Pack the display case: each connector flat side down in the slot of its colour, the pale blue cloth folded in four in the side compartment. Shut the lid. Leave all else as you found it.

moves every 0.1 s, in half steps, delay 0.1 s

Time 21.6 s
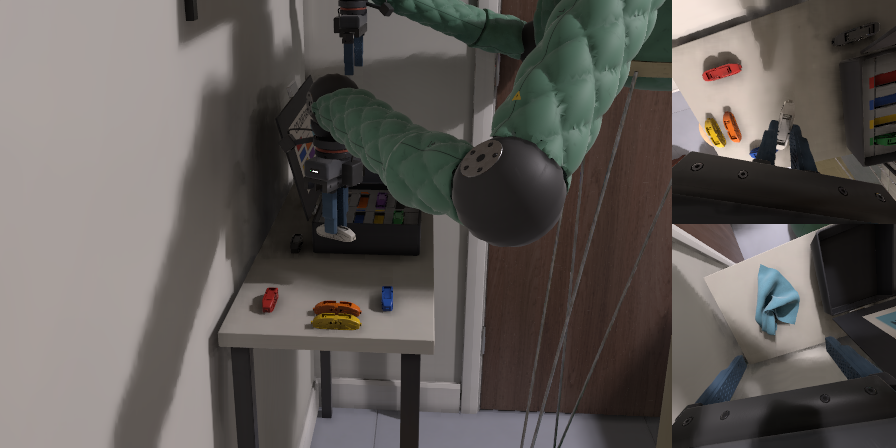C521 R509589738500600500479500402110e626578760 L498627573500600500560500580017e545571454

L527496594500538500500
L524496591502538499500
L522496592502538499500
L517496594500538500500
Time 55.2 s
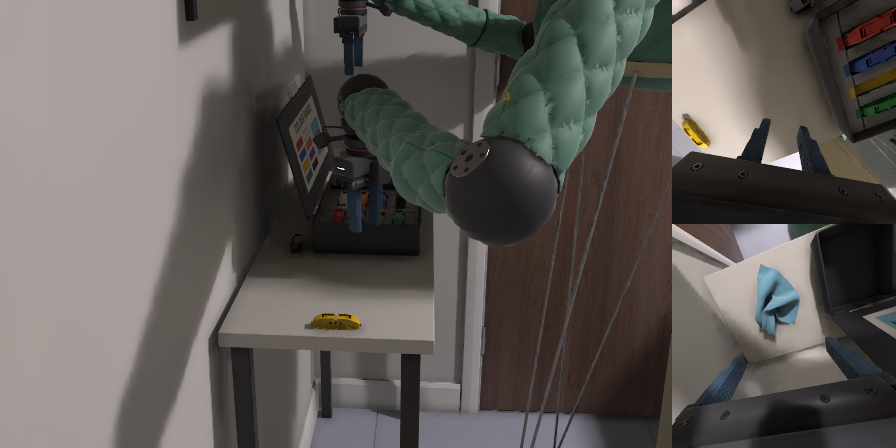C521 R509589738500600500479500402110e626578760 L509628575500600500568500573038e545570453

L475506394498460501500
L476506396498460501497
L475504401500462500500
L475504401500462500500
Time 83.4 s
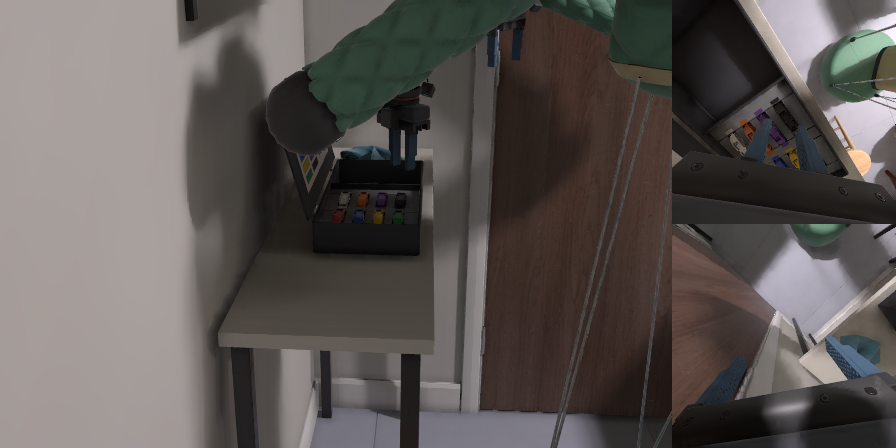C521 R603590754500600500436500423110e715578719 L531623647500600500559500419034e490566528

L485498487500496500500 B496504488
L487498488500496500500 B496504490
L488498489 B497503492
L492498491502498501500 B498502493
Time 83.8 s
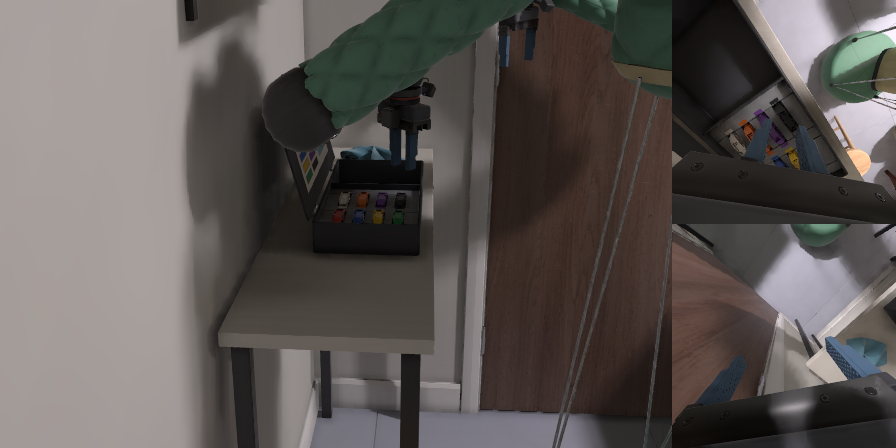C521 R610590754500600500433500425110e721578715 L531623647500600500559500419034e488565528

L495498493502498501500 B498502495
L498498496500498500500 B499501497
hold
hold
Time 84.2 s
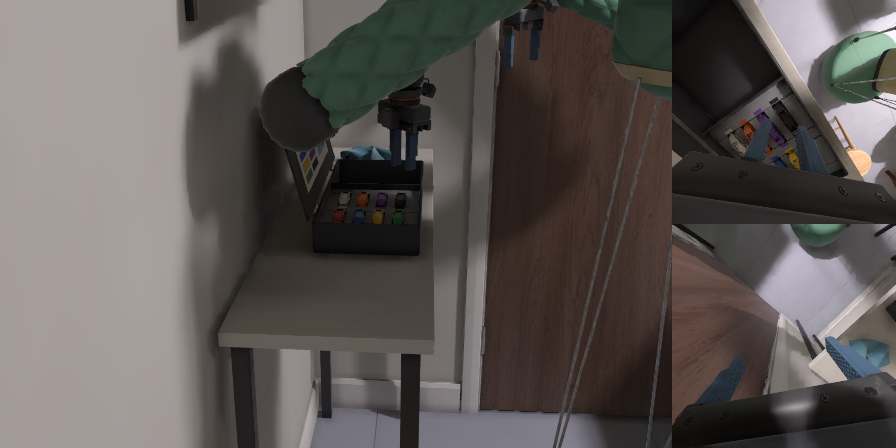C521 R612589753500600500432500426110e723578713 L532623647500600500559500419034e488565528

hold
hold
hold
R501498496
R501504496e489510504 L500496497e498506509
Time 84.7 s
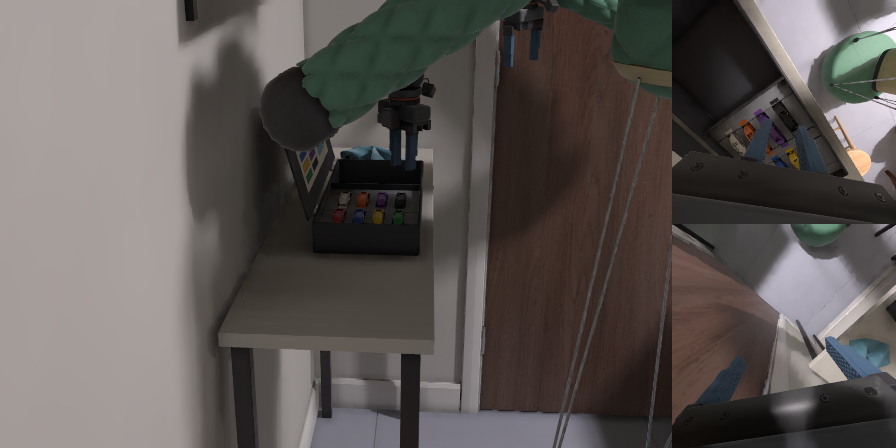C521 R612590753500600500432500426110e723578713 L532623647500600500559500419034e488565529

R500514497e489520504 Le497512510
R500524497e487530503 Le495520509
R501528498e487534503 Le494524510
R501530498e489536504 Le494524510
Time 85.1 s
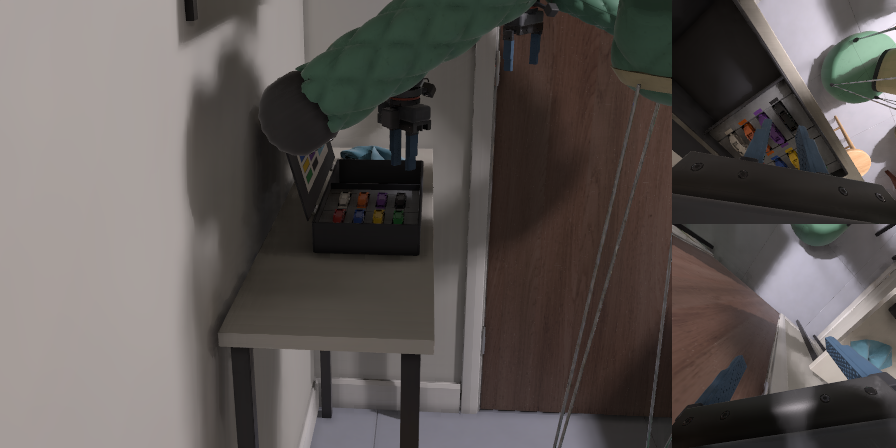C521 R612593753500600500432500426110e723582713 L532623647500600500559500419034e487567529

R500528497e489534504 Le494524510
R501522496e489528504 Le494520510
R501516496e489522504 L501500496
hold
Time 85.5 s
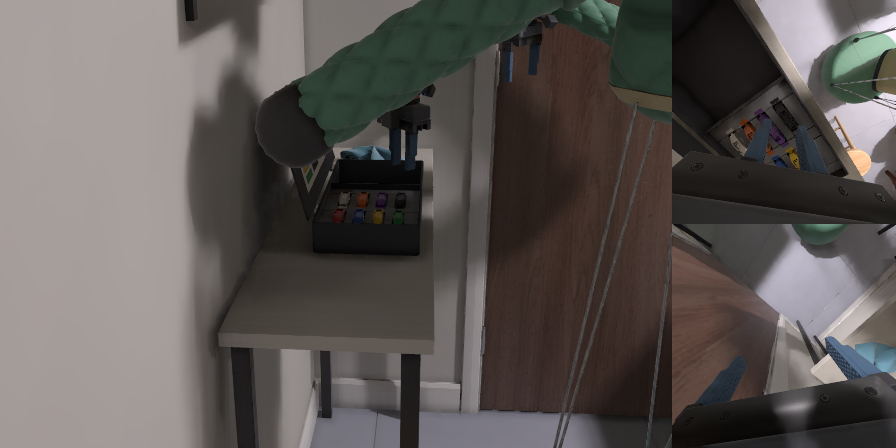C521 R612599753500600500432500426110e723588713 L531623647500600500559500419034e485571529

L500498497
hold
hold
R476506491500508500500e482488519 L497500510500508500500
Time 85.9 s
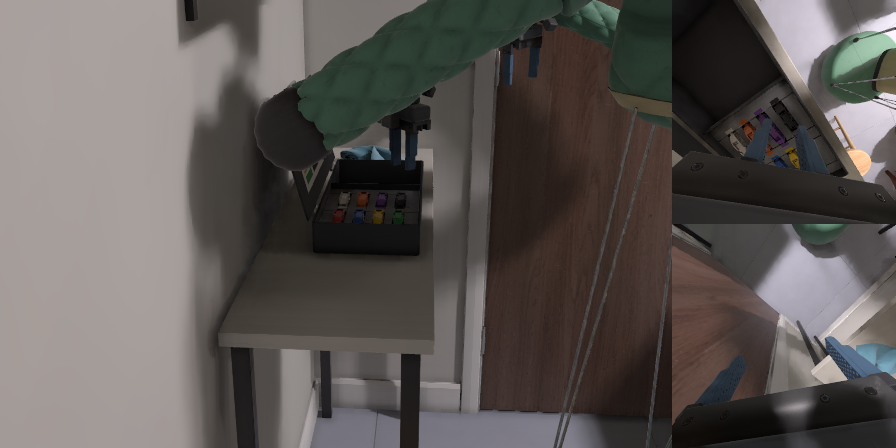C521 R612600753500600500432500426110e723589713 L531623647500600500559500419034e485572530

R453516484500518500460e472474534 L492500525500518500500
R427528478500528500460e454470542 L488500539500526500500
R411534475500534500460e438472542 L485500550500532500500
R401536472500536500460e426474542 L482500553500536500500
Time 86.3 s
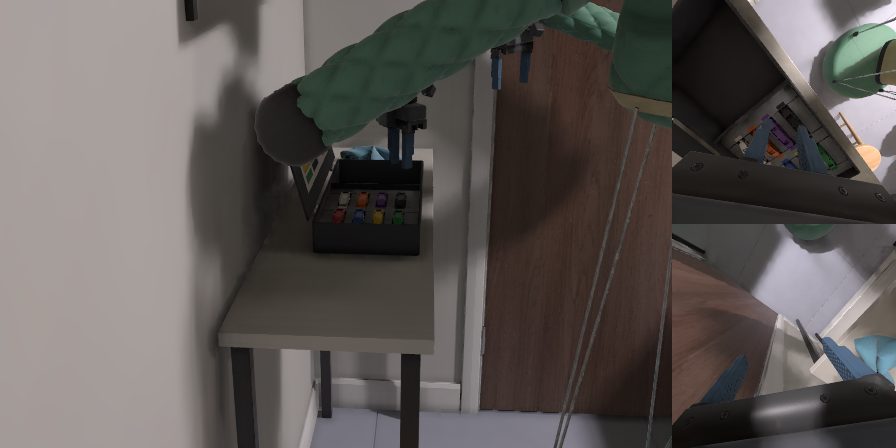C521 R603604751500600500424500435091e719585718 L530623652500600500549500413034e485571534

R398538469502538501463e417480537 L479500556500538500500
R401538469502538501500e408508514 L481500554502538501500
R399538468500538503500e394536490 L484498557503540500500
R396536468500538503500 L484498557503540500500
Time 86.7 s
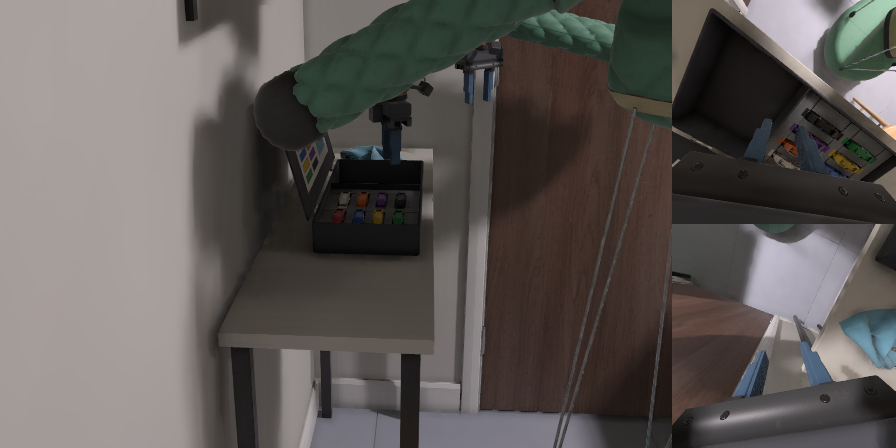C521 R583613747501600500410501457034e705582725 L526624664500600499525500403034e484568545

R396538468502540501500 L482500556500540500500
R395538470502540501500 L481500557500538500500
R401540469500538500500 L481500557500538500500
R417538475500534500500 L481500557502538501500
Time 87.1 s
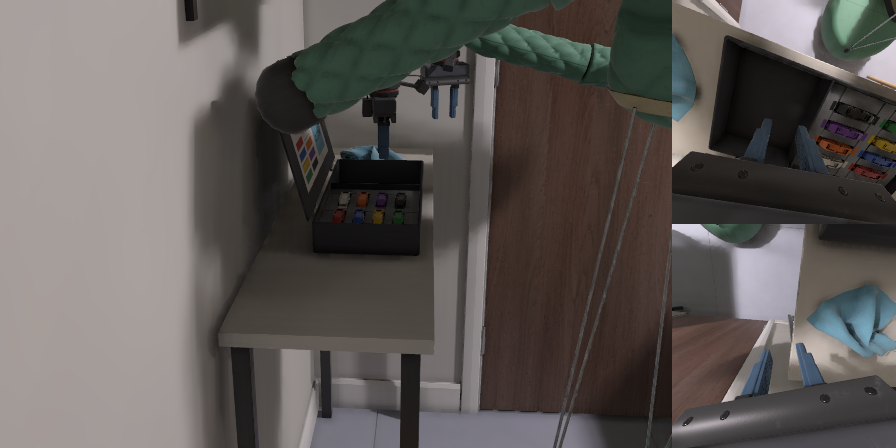C521 R564620742500600500402500480033e683591719 L523624675500600500500500400034e484564556

R439532480502528501500 L482500556502538501500
R462534486502516501500 L482498556502538501500
R478536489 L485498558500540500500
R491524495 L482498558500538500500
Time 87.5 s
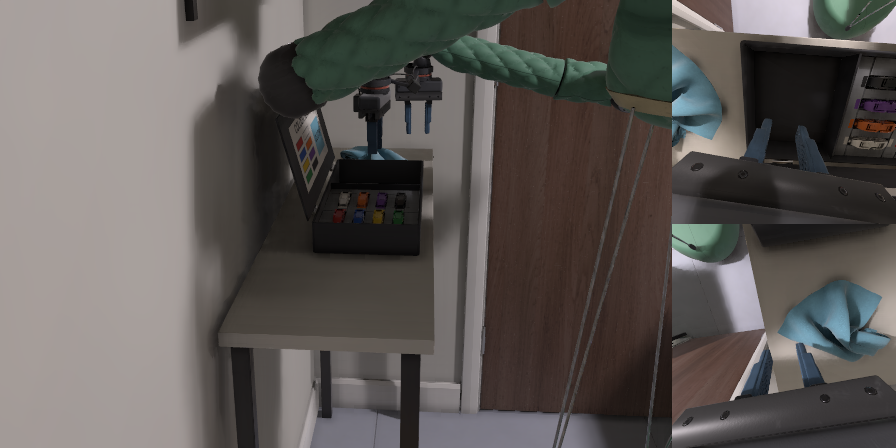C521 R547630737500600499400501503033e669597713 L519625689500600500469500405034e485560567

L482500558500538500500
R500498497 L481498557503538500500
L481500554503538500500
R500496497 L481500554502538501500
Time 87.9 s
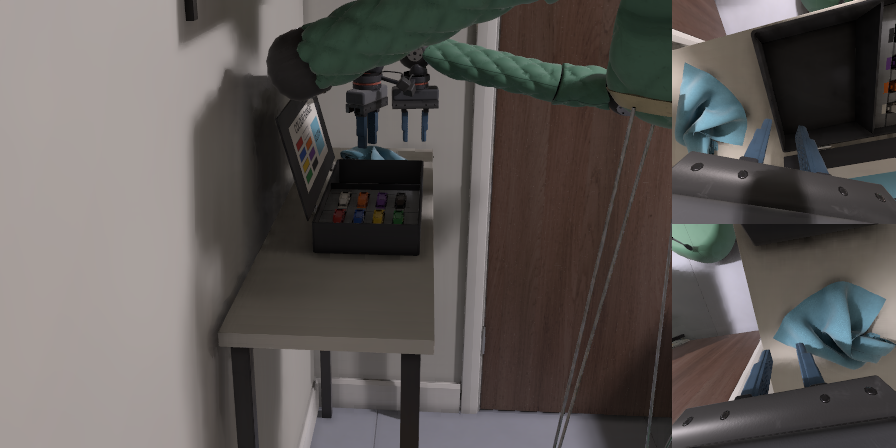C521 R546633737500600500400500503033e668598712 L515626702500600500444500417034e487556578

L482500556500538500500
L482500558500540500500
L481498557502540501500e533494567
L481498557502538501500
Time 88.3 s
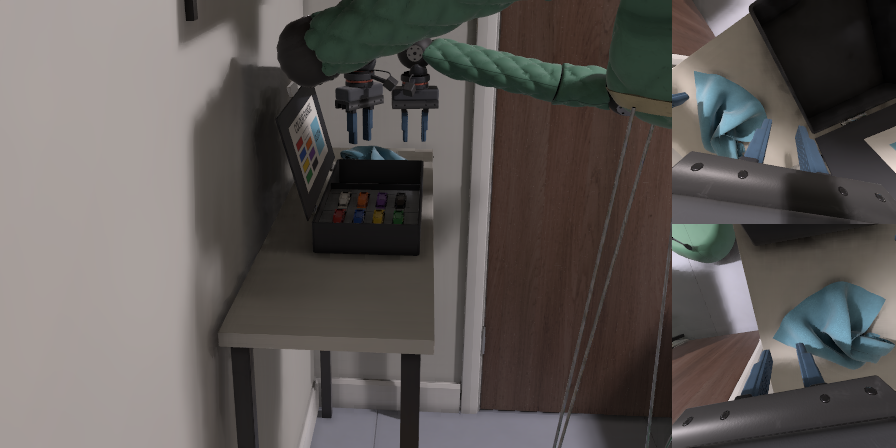C521 R546633737500600500400500503033e668598712 L512627712501600499426500433034e491553590

L482500553502538501500
L483498548502538501500
L485500542502538501500
L487502534500532500500
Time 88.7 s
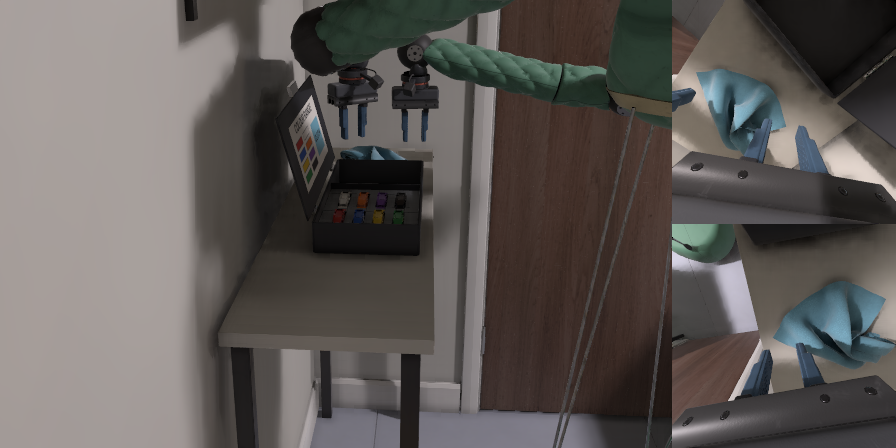C521 R546633737500600500400500503033e668598712 L508627724500600500410500456034e497550600

L491508529500524500500
L492520522
L494528516502504501500
L496522507
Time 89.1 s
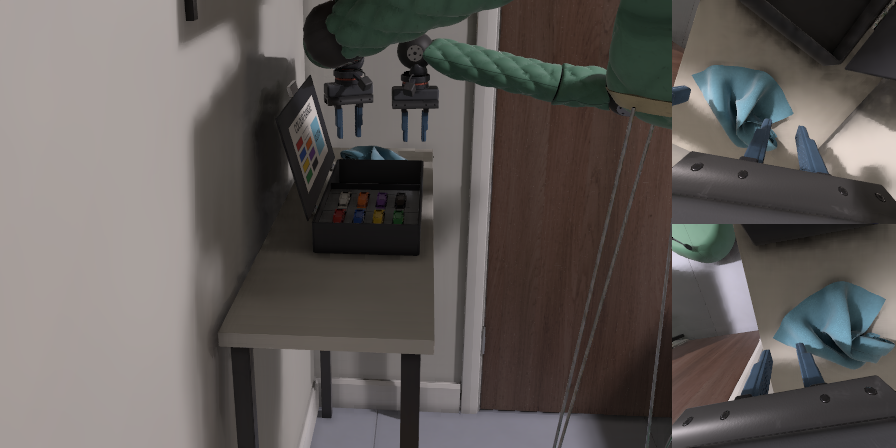C521 R546633737500600500400500503033e668598712 L505630733500600499403500476034e502549608

hold
L500498497
hold
hold
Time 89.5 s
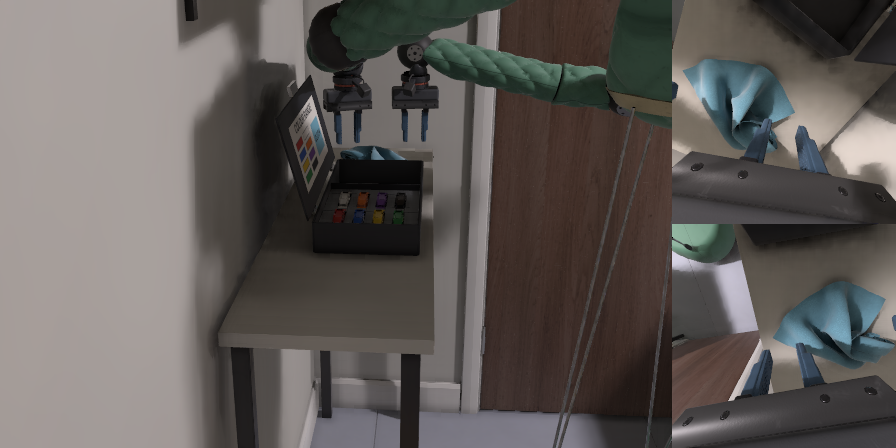C521 R546633737500600500400500503033e668598712 L505633734500600500403500477034e503550609

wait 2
R501494496
hold
L501496496
hold
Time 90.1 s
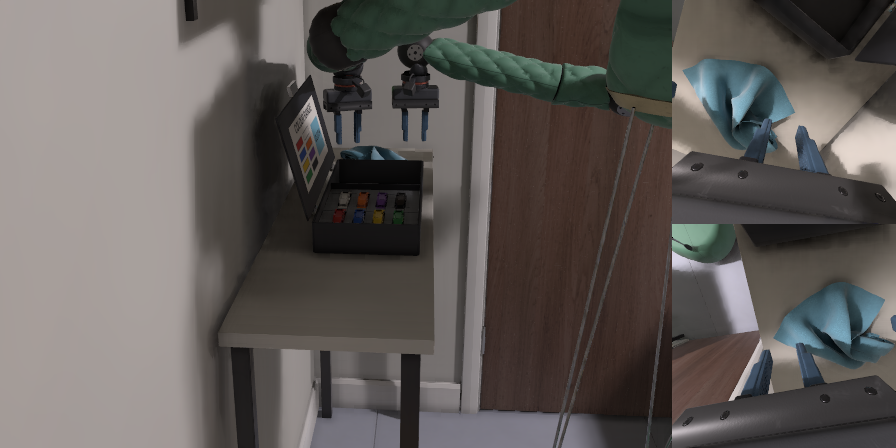C521 R546633737500600500400500503033e668598712 L505633734500600500403500477034e503550609

hold
R503516497 L501516496
R503536497 L502536494
R501550496 L504548493
R500548497502500501500e491504492 L502544494
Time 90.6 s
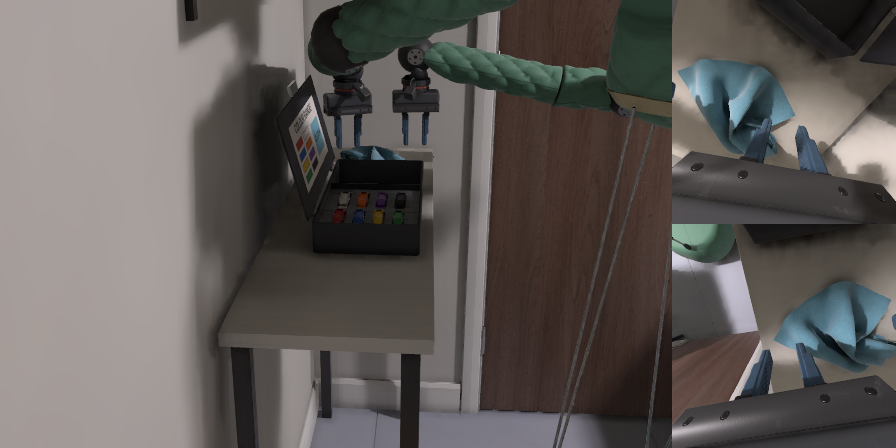C521 R546635737500600500400500503033e669599711 L505636734500600500403500477034e504552609

R501544498 L502542494
R501536498 L504536495
R500532497 L503530497
R500528497 L501526496
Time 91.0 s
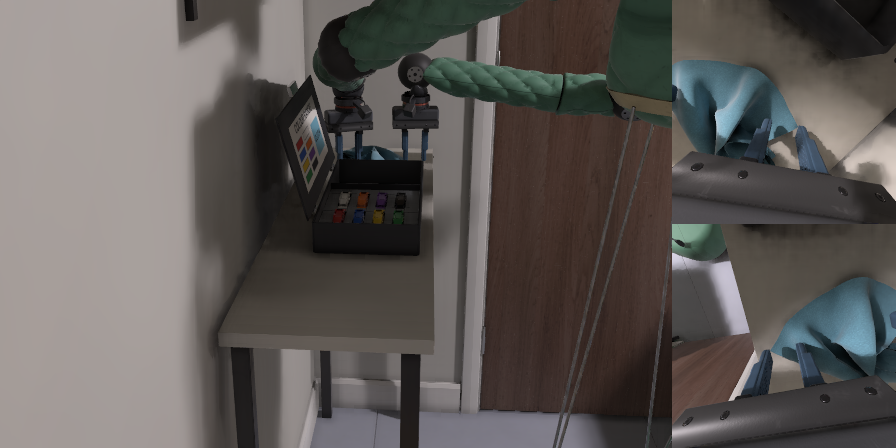C521 R546646737500600500400500503033e670600709 L505646733500600500403500477034e508556610

R500514497 L501516496
R501502498
R501502498500500500490 L500500497501500498490
R501502498500500500490 L500500497501500498490
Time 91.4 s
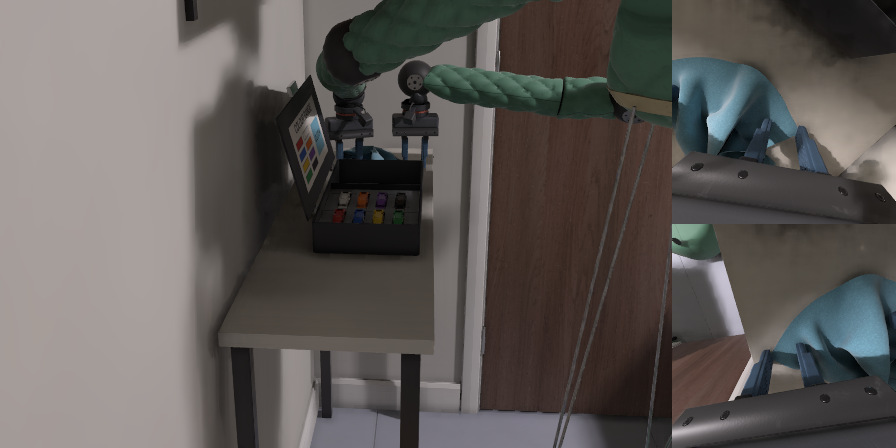C521 R546650737500600500400500503033e670601708 L506650733500600500403500477034e509557611

R501502498501500498490 L500500497500500500490
R500502497501500498490 L500500497500500500490
R500502497500500500490 L501500498500500500490
R503502497500500500493 L501500496500500500493
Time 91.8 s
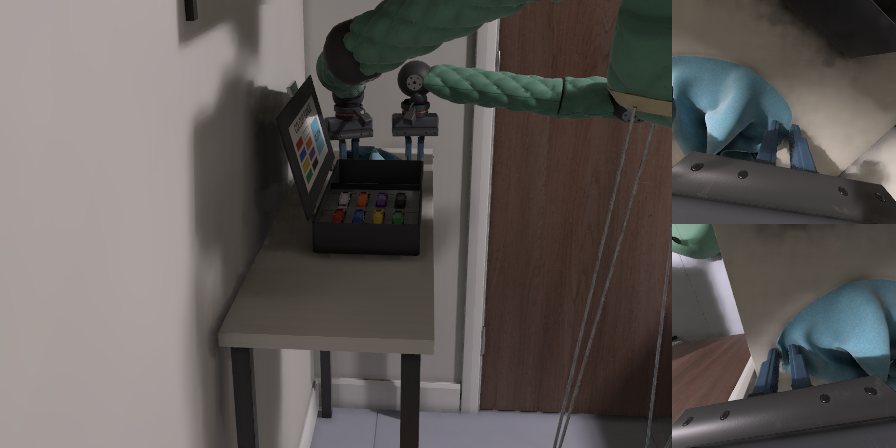C521 R546650737500600501400500503014e669601708 L505650733500600500403500476015e509558611

R503502497500500500493 L501500496500500500493
R503502497500500500493 L501500496500500500493
L503500497500500500495
R501502498500500500495
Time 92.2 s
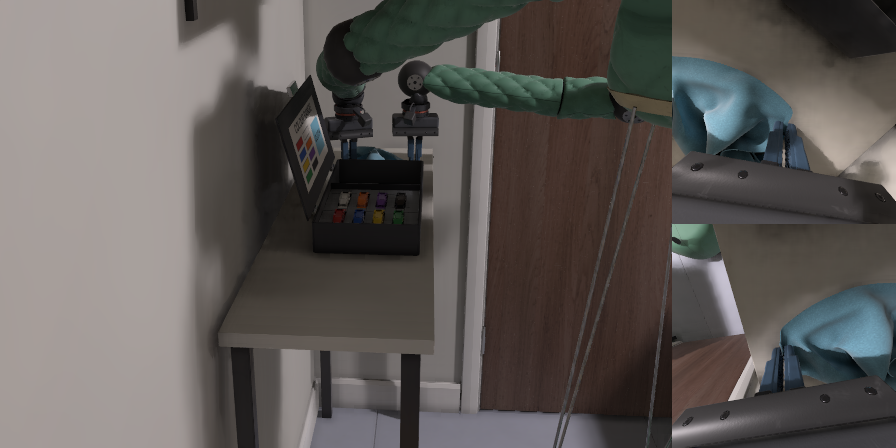C521 R546650737499600501400499503004e670601708 L505650733500600500403500476006e509558611

hold
hold
hold
hold
R509478502500494497500 L508476491500494500500
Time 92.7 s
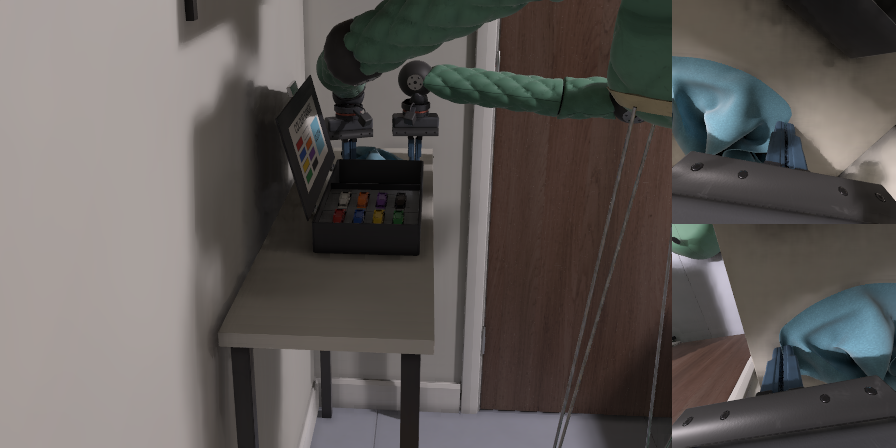C521 R546650737499600500400499503002e670601708 L505650733500600500403500476002e509558611

R519452508500488497500 L516450487500484500500e492496494
R527420517500482500500 L525420482500474500500
R533400520500476500500 L536400478501468498500
R536394522500472500500 L540394474500464500500
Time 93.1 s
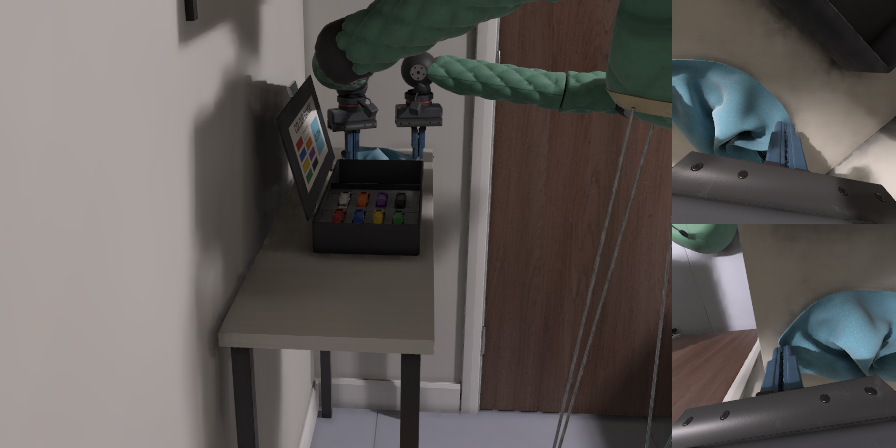C521 R548644739500600500400500497002e673599712 L507644732500600500405500469002e505556607

R536404522500470500500e515452544 L546402473498462499500
R535418527500470500500 L550416474498460499500
R532432527498468499500 L550430477500458497500
R529446524498470499500 L550446477500460497500
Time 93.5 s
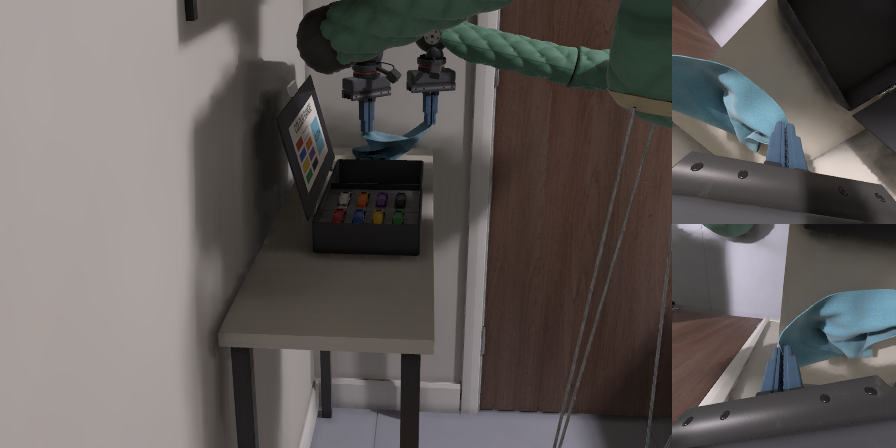C521 R556624744499600501403500477002e680589721 L516624727500600500416500446002e498550602

R526448525500470500500 L553450477498460499500e504508501
R526456522500470500500 L555456478500460500500
R525460521501468498500 L558460478500460500500
R522462521501470498500 L559462479500460500500
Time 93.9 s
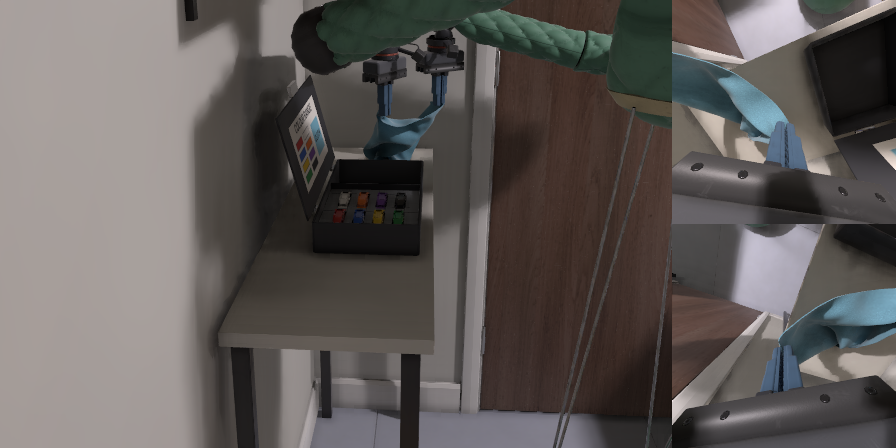C521 R562613750500600500411500454002e685583726 L528613722500600500438500422002e496551599

R520464520500470500500 L561464480498460499500
R520466517500470500500 L561468483498460499500
R518468515500468500500 L564468483500460500500
R518468515500468500500 L565470484500460500500
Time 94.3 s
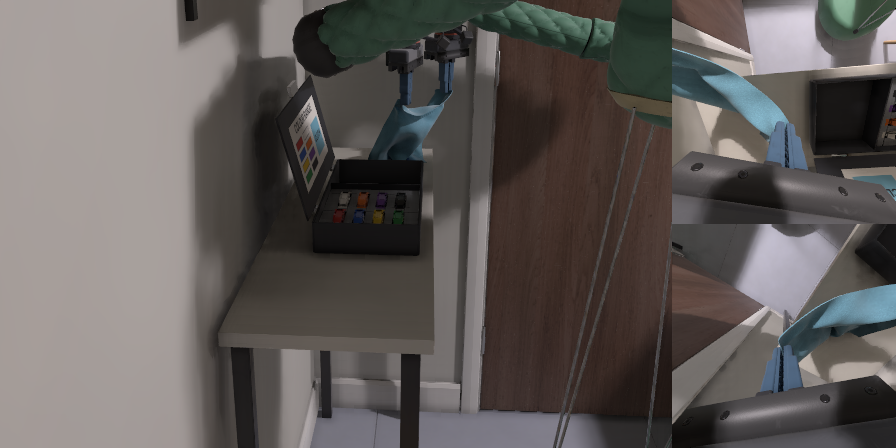C521 R567606755500600500423500436002e689577730 L540606719500600500463500407002e497552599

R517468514500470500500 L564470486500462500500e525522521
R515466513500470500500e503470518 L567468488500460500500
R514466512500470500500e505458525 L569468490500460500500
R514468509500470500500e508448528 L565468491500460500500
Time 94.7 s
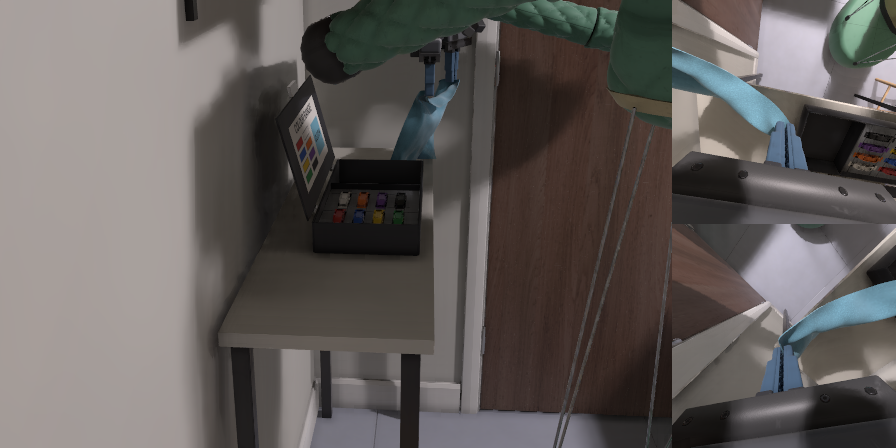C521 R570600758500600500439500421002e692571734 L554600716500600500490500400002e500555602

R513472506500472500500e505458522 L562472492500464497500
R510476503500478500500 L548476493500472500500
R506482500500484500500 L534482494500480500500
R503490497 L517490496500490500500
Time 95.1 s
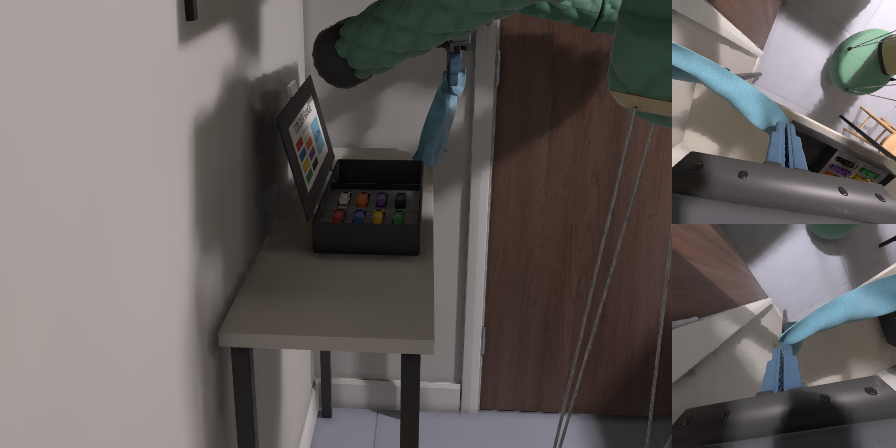C521 R573595760500600500456500410002e696562738 L566595715500600500516500401002e505558606

hold
R500496497
hold
hold
